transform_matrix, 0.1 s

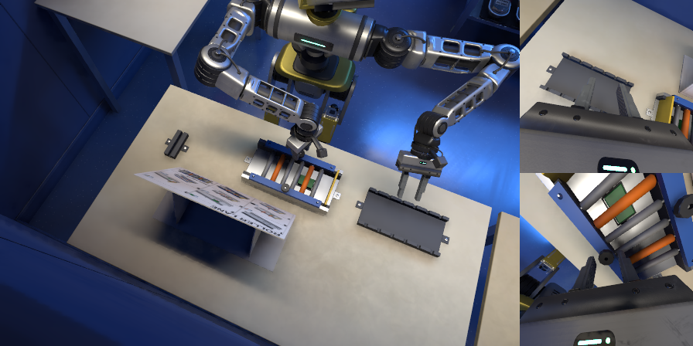R 342 65 923, 1 1 -100, 90 -43 0, 39. L 403 402 1001, 70 12 -71, 17 -99 0, 39. Base. Camera 889 117 1979, -37 -13 -92, -35 94 1
right matrix: 0.433 0.902 0.007 0.342 0.902 -0.433 0.006 0.065 0.008 0.003 -1.000 0.923; gripper: 0.039
left matrix: 0.697 0.167 0.697 0.403 0.116 -0.986 0.121 0.402 0.707 -0.004 -0.707 1.001; gripper: 0.039
base: 0.000 0.000 0.000

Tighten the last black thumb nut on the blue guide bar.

right matrix: 0.352 0.936 0.006 0.343 0.936 -0.352 0.007 0.064 0.008 0.003 -1.000 0.945
